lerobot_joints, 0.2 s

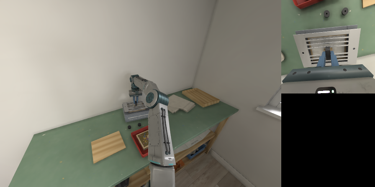R joints 35 54 41 53 -32 83 9, 688 -207 1010, 0 0 -100, 21 98 0, 16. Torso joints 495. Base. Camera 4 107 1532, 76 -41 -50, -47 -88 0
{"j1.pos": 35.2, "j2.pos": 54.0, "j3.pos": 41.2, "j4.pos": 52.6, "j5.pos": -32.4, "j6.pos": 83.0, "j7.pos": 8.7, "grip.pos": 14, "t1.pos": 495.3, "forward.pos": 0.0, "left.pos": 0.0, "turn_left.pos": 0.0}

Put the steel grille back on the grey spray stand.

{"j1.pos": 35.6, "j2.pos": 54.0, "j3.pos": 41.0, "j4.pos": 54.0, "j5.pos": -32.4, "j6.pos": 81.7, "j7.pos": 9.0, "grip.pos": 7, "t1.pos": 495.4, "forward.pos": 0.0, "left.pos": 0.0, "turn_left.pos": 0.0}
